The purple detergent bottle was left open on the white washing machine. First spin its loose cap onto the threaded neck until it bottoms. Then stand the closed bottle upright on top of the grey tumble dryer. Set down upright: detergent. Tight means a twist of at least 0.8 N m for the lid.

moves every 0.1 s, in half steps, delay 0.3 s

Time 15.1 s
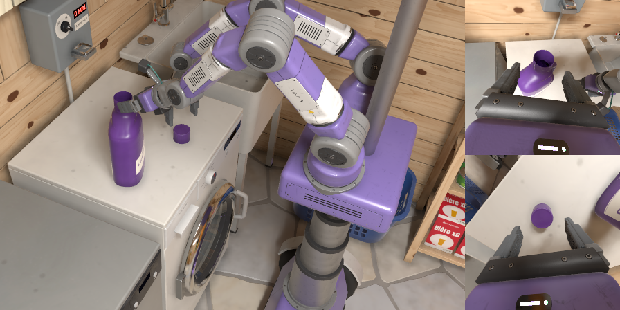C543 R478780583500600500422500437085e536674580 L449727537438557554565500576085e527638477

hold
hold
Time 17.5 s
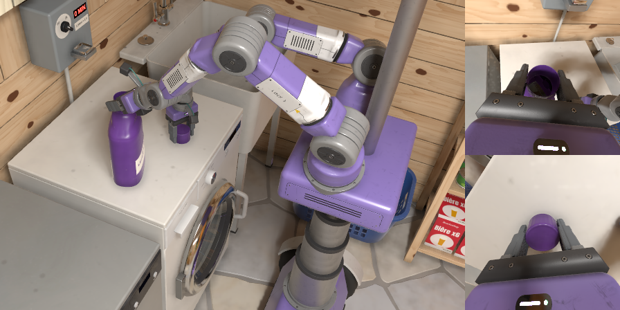C543 R478801584500600499422500438058e532690580 L436739549438557554566500575055e515650489

L501500498501500498490
hold
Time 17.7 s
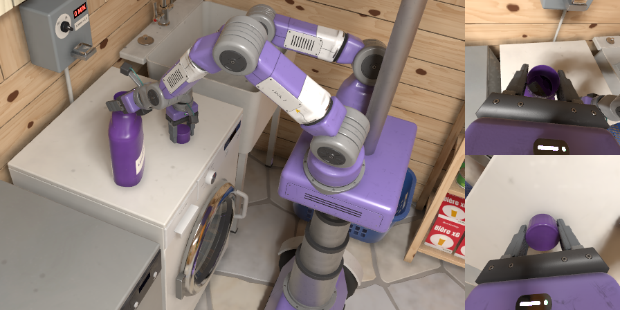C543 R478801584500600499422500438057e532690580 L436739549438557553566501576055e515650489

hold
hold
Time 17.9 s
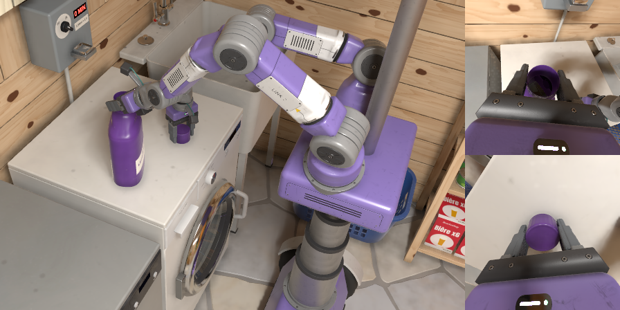C543 R478801584500600499422500438057e532690580 L435739549438558553565501576055e515650490

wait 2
R498458499500486500500 L503474500503504500500
R500416500500472500500 L509452502503510500500
R503396500500468500500 L520450510504522501500
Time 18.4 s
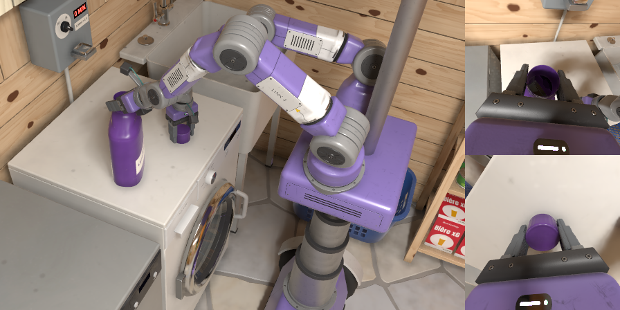C543 R478801584500600499422500438057e532690580 L435739549438558553565501576055e515650490

R510402500501468498500 L529464514503532502500
R509422502501474498500 L528476506502528501500
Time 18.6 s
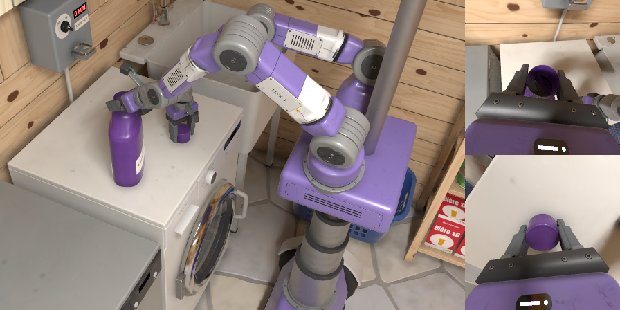C543 R478798584500600499424500435057e532687580 L436739548439559553566501575054e515650488

R506444502500482500500 L519480504502522501500
R505454504500486500500 L517484507502518504500
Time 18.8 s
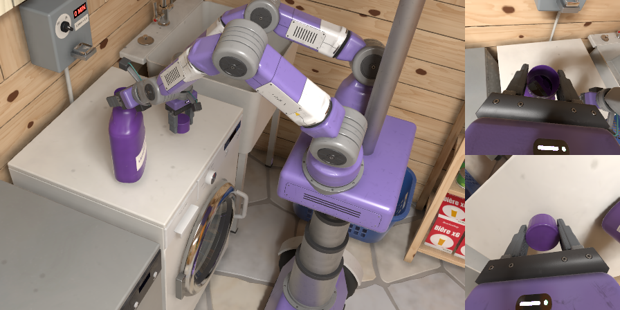C543 R478787584500600499433499426057e535678581 L437734550443558558572500570055e515649481

R508456503500486500500 L518486509503518502500
R509444504500480500500 L520482510503522502500
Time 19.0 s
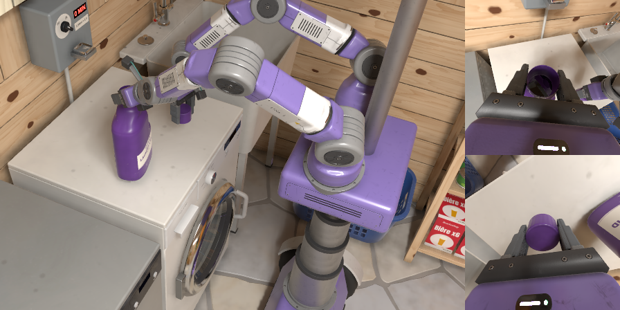C543 R479776584500600500442500418057e538670582 L441733550452559565580499560055e512656467

R514426505500474500500 L524480505506528502500
R515410506500470500500 L531480508506536502500
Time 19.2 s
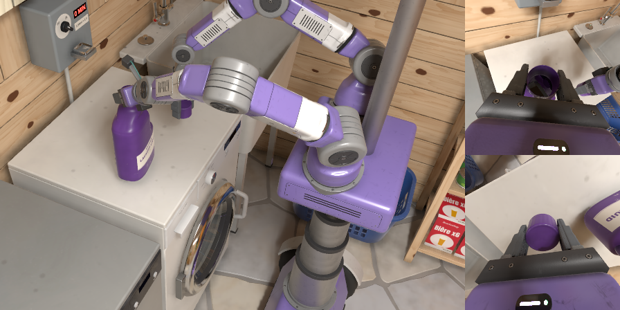C543 R480772584500600500447500415057e540667583 L442733551455559567584501555055e509664459

R518404509500468500500 L538482513507538500500
R517402510500466500500 L539482514507538500500
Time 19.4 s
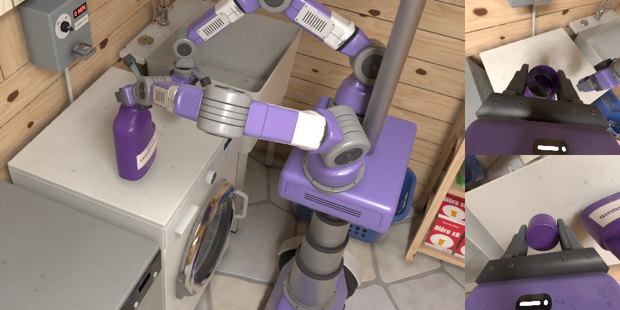C543 R480765585500600500454500411057e543662584 L444733551461560570588501548055e507676450

R517402510501466498500 L538484513504538501500
R517402507500468497500 L536486509503538502500
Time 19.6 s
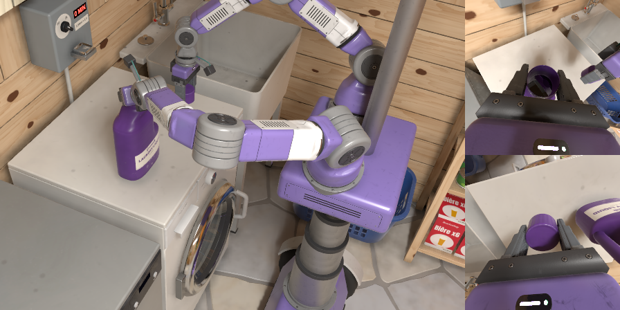C543 R482755586500600500465500406057e548656585 L447733551471559575594501535055e505687446

R517402507498468499500 L536488509503538502500
R517404510500466500500 L537488507504538501500
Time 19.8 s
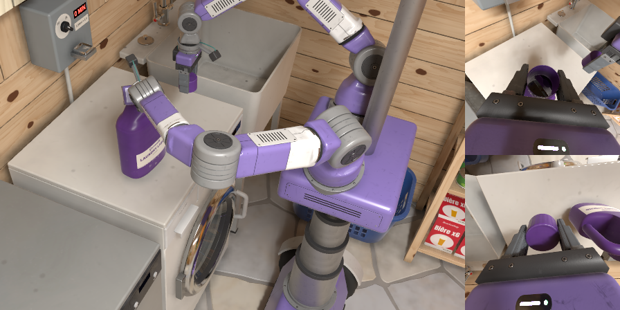C543 R484744587499600500477500403057e552651587 L451733553483559579598499521055e504695445

R517404510500466500500 L537490507504538501500
R515422506500454500500 L534496505503534500500
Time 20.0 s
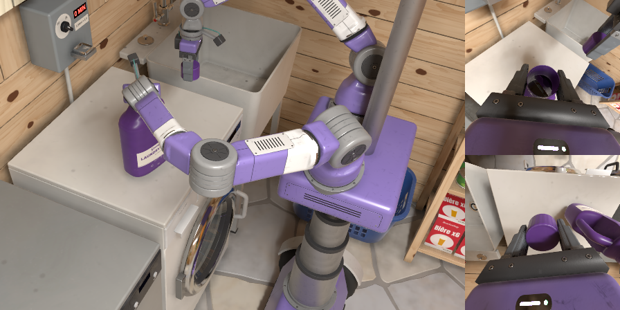C543 R485734588500600500489500401057e557647588 L454733553494559581600500507055e503700447

R509458502500428500500 L528506503503528500500
R503490500501406498500 L519514501503520500500
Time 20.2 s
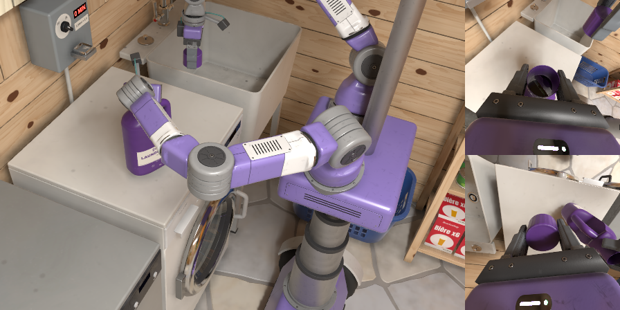C543 R487723589500600500503500400057e560643588 L458733554506558581600500492055e502703450

R500500500500398500500 L508520499
R500502500500398500500 L503514500
